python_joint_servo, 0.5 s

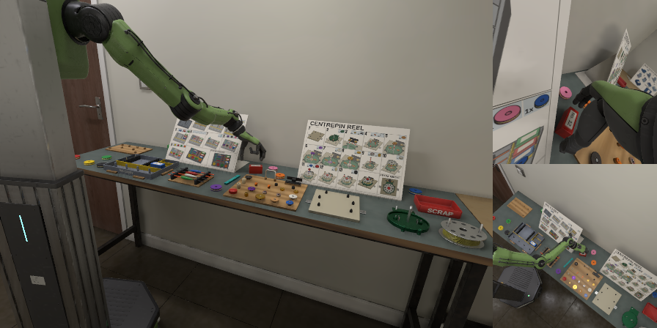R joints 17 39 55 -63 71, 451 -610 74, -2 -4 -100, 17 -98 4, 78, tips 15 0 124, 23 93 126, 6 93 125, -10 40 66. Torso joints 846. Base. Camera -761 -697 455, 94 9 -32, 10 -99 3
arm.servo_j([0.289, 0.683, 0.956, -1.094, 1.240])
arm.gripper.move(0.078)
arm.move_thumb(0.015, 0.000, 0.124)
arm.move_index(0.023, 0.093, 0.126)
arm.move_middle(0.006, 0.093, 0.125)
arm.move_ring(-0.010, 0.040, 0.066)
torso.move(0.846)
base.move(0.000, 0.000, 0.000)

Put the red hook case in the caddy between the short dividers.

arm.servo_j([0.292, 0.681, 0.952, -1.092, 1.238])
arm.move_ring(-0.010, 0.041, 0.065)
base.move(0.026, 0.000, -0.013)
